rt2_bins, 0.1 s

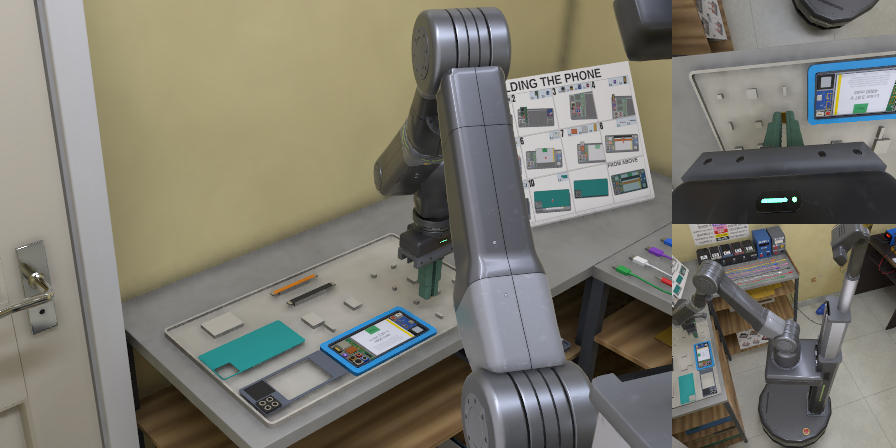R 593 -130 44, 1 0 -100, -37 93 0, 6. Base. Camera -556 429 866, 83 -28 -48, -32 -95 1

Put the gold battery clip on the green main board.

0 118 142 128 128 128 128 239 128 128 128
